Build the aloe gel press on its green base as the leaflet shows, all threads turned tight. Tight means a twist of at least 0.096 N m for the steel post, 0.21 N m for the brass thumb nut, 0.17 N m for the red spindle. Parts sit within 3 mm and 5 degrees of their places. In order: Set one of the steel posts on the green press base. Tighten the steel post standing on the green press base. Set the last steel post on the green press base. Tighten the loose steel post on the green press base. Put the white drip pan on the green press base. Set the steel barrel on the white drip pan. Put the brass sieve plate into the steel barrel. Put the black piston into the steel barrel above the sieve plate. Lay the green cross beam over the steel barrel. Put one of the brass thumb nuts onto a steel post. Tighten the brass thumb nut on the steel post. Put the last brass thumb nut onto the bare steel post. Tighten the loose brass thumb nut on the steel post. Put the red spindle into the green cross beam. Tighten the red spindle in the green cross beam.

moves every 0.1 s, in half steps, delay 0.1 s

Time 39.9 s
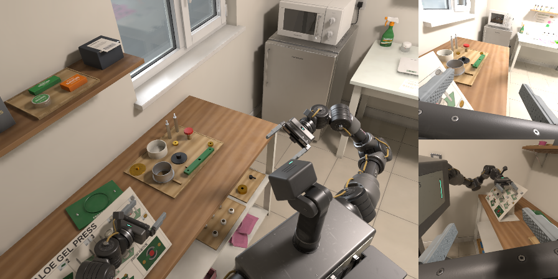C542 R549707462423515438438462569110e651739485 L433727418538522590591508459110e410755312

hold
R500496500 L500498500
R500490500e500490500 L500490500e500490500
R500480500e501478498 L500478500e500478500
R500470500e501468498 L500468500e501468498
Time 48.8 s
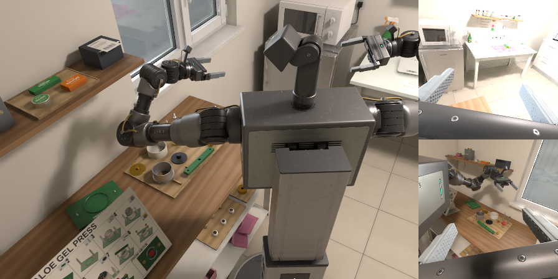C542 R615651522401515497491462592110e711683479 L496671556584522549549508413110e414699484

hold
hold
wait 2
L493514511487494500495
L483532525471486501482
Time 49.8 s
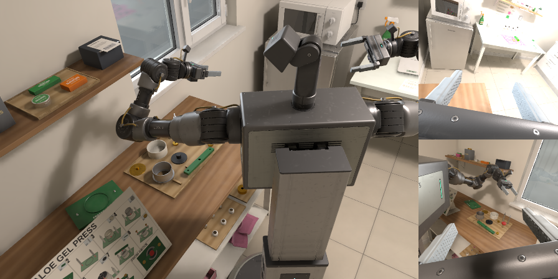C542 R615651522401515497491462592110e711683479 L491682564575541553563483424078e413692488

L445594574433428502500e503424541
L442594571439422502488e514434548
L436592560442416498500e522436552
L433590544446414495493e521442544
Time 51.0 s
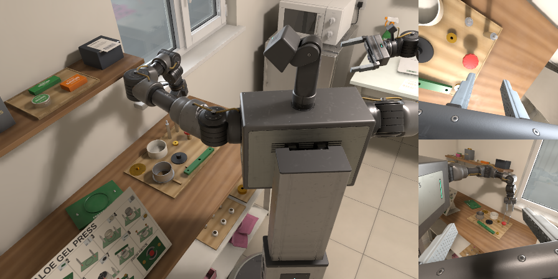C542 R615651522401515497491462592110e711683479 L447738579506598519522480596043e423659510

L423558486476454504500e529516535
L432548498486470503500e527526529
Re499496498 L449536507492486503500e523522524
L464526506
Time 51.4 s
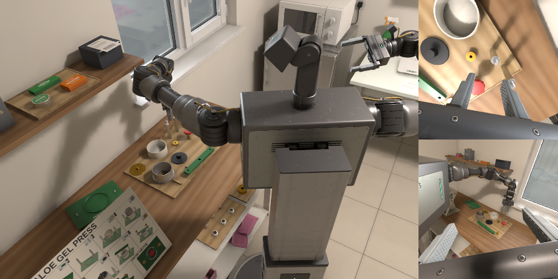C542 R615650522401515497491462592110e711683479 L431751575501600501485499599043e429662517

L482512504501500502500
hold
hold
hold
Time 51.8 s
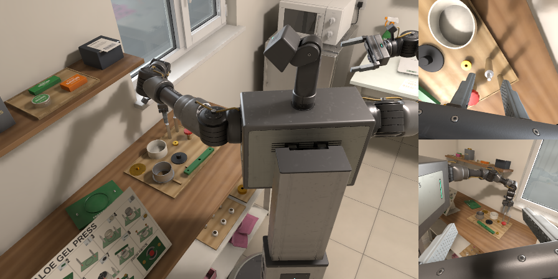C542 R615651522401515497491462592110e711683479 L426754576500600500483500598043e431664519

L501514502
L502532506
L502550506498500501500
L501560504
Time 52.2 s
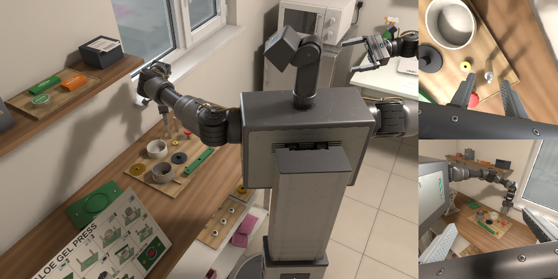C542 R615651522401515497491462592110e711683479 L426759577500600500483500598043e434668521

L501562502
L500556500
L499542498
L502530499
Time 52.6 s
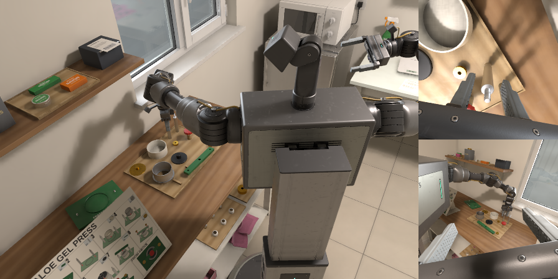C542 R615651522401515497491462592110e711683479 L426771577500600499483501598043e437676523

L502514499
L500504500
hold
L500500500500500500460
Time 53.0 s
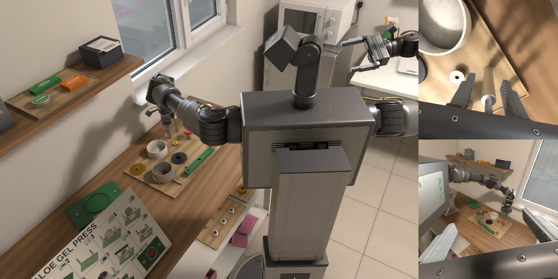C542 R615651522401515497491462592110e711683479 L426774577500600500483500598043e438678523

L500498500500498500460
L500498500500500500460
L500500500500500500463
hold
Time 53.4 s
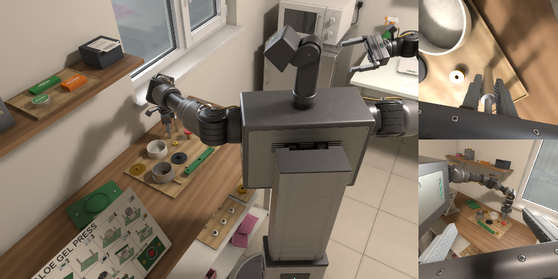C542 R615651522401515497491462592110e711683479 L426774577500600500482500598017e438678523

hold
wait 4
L500480500
L498456501
L497428499
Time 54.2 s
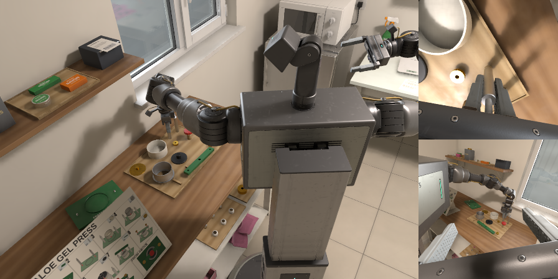C542 R615651522401515497491462592110e711683479 L426773577499600500482500598017e438677523

L497416492500496500500
L486432477501484497500
L471460459501472497500
L450486435501454496500
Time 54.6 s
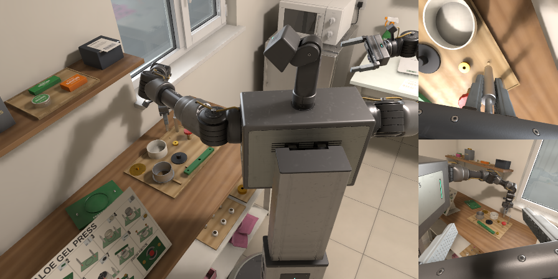C542 R616651522401515497491462592110e711683479 L425758575500600500477500597017e431667518

L437500416502440495500e422494413
L429508402502430493500
L427506398502428493500
L427506398500428494500
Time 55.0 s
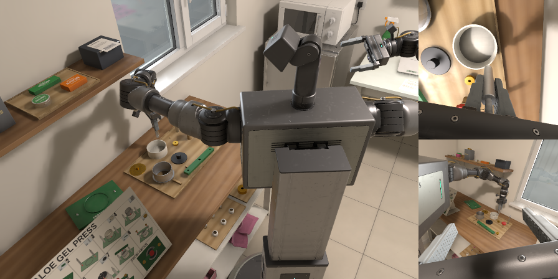C542 R615651522401515497491462592110e711683479 L412757559503600502440500580017e415666501

L428506400498428494500
L429506402497430492500
L429506402498430494500
L428506400496430495500
